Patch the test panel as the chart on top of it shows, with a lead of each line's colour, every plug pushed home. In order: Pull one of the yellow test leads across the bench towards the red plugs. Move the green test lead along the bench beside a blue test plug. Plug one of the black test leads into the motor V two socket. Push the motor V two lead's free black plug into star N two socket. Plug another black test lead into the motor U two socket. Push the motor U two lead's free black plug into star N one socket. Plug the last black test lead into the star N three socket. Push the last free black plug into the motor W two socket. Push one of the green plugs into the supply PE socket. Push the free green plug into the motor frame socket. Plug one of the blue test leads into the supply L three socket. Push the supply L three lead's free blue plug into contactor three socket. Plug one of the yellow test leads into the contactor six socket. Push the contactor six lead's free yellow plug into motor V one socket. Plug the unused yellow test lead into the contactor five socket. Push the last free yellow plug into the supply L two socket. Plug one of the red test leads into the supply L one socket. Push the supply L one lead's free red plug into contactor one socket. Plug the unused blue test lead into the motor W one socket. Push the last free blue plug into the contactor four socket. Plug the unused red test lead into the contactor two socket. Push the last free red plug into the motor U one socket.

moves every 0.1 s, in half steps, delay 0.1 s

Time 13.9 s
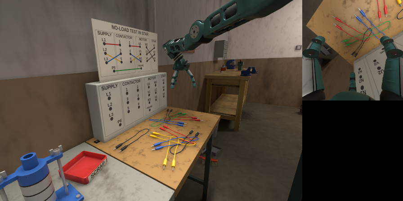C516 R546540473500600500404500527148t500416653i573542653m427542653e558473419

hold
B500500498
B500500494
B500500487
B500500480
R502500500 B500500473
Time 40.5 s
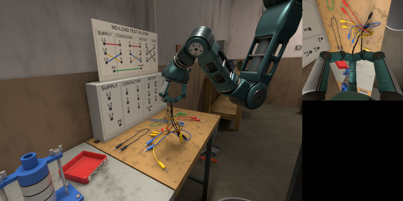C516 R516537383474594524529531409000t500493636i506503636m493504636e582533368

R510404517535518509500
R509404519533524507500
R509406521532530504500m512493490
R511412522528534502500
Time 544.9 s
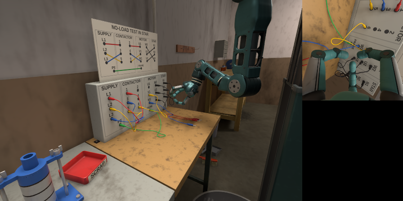C516 R531557455420554527461420545024t500480637i518510637m482510637e590528386

R510506497539450465500
R510508497535448464500
R509508495531446462500
R511510495529446462500
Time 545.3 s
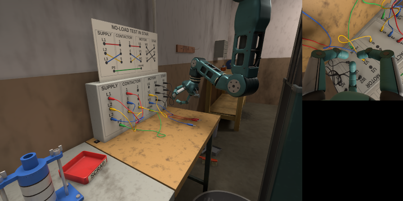C516 R534559453429569513430429499024t500480637i518510637m482510637e589528389

R511510495526446461500
R511512495522446459500
R511514495518444458500
R513516494512444457500
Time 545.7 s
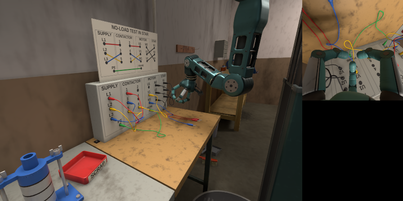C516 R537562452449586501421454459024t500480637i518510637m482510637e587528393

R513516494508444455500
R513520494502444454500
R513522494496444453500
R515526494488446454500
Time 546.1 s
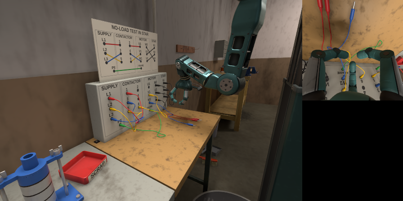C516 R540566451477597490431476432024t500480637i518510637m482510637e583528397

R515528494482448453500
R513532496474452454500
R511534495468456455500
R511536495465456461500
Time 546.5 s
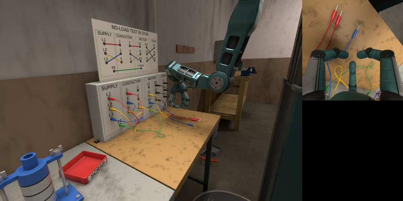C516 R545573449520594472456483412024t500480637i518510637m482510637e573525405

R511536495468458469500
R509538495480462483500
R505536497492470497500
R505524497500482502500
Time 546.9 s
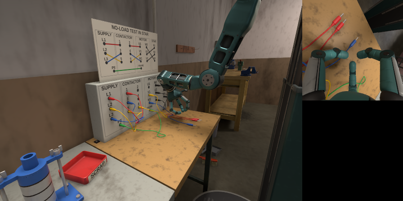C516 R547580448542584466478474406024t500480637i518510637m482510637e569524408

hold
hold
hold
hold
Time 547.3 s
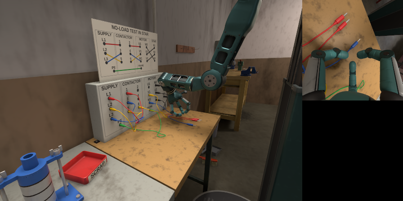C516 R547581448542585468481474405024t500480637i518510637m482510637e569524407

hold
hold
R512512489500498500500
R523524481500494500500
R530530476500492500500
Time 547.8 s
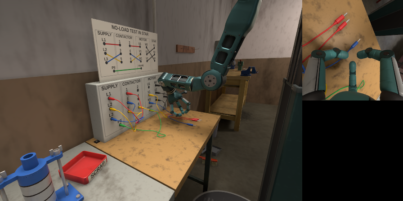C516 R548582447542585468481474405024t500480637i518510637m482510637e570525406

R529528478500492500500
R529530478500492500500
R527530478500492500500
R520530485
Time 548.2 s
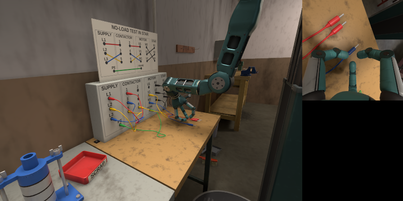C516 R554588443544585471486474404024t500480637i518510637m482510637e576527401

R511528493
R505524497
R500518500t500503500i497498500m503498500
R500514500t500505500i495497500m505497500
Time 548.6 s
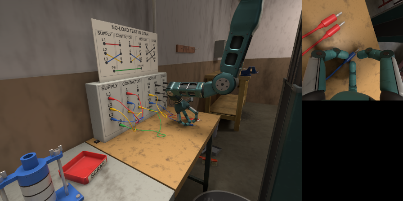C516 R557595440545585471488474404024t500480637i518510637m482510637e578527399

R500510500
R502508500t500504500i495497500m504497500
Rt500504500i495497500m504498500
Rt500502500i495497500m502499500
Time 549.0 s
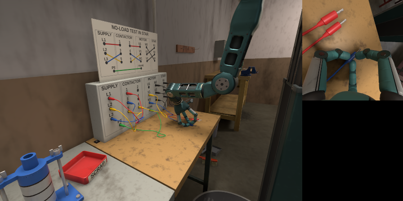C516 R556596440544585472489474404014t500485637i513508637m487508636e578527399

Rt500500498i498499498m502499498
Rt500502497i496498497m505497496
hold
hold
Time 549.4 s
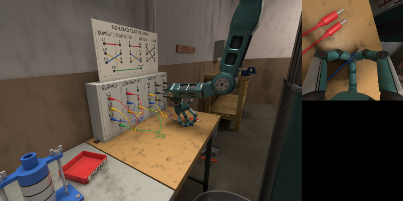C516 R556596441544585472489474404011t500485636i511506635m487507636e578527399

Rt500503498
Rt500504498m506496496
R504498501t500505497
R504490499i498499500m507495495
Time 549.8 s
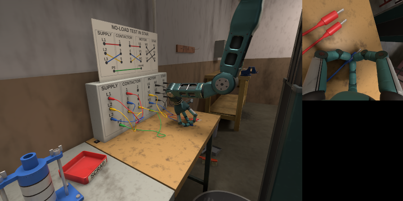C516 R556596441544585472489474404009t500486636i509505634m488507636e578527399

R502480498m507495495
R500470500500502500500t500503498i501501502m505496496
R494458501500508500500m505496496
R488446502500516498500m505496496
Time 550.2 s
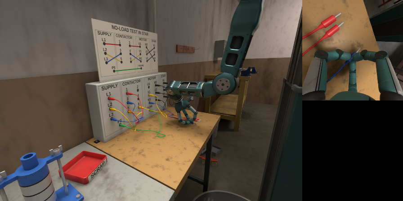C516 R557591440544585471487474404008t500486636i508505634m488507636e579527398

R477442505500536500500m505496495
R469446504503552506500m505495495
R463452503515552522500t500504497i499499500m506495495
R464458499525544536500t500503497i499500500m505495495
